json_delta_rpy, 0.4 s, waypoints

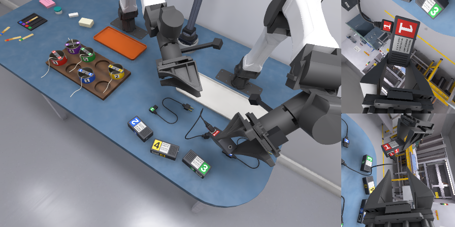R 385 233 242, 65 73 -24, 28 7 96, 40. L 472 364 226, 68 -43 -60, 7 85 -53, 45. Camera 731 338 687, -46 -24 -85, -55 83 6

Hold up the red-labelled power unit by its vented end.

{"right": {"position": {"x": -6.9, "y": -7.8, "z": 2.4}, "rotation": {"roll": -0.6, "pitch": 0.1, "yaw": -0.6}}, "left": {"position": {"x": -8.8, "y": 30.0, "z": -16.4}, "rotation": {"roll": -10.4, "pitch": 21.4, "yaw": 21.2}, "grip": 0.46}}
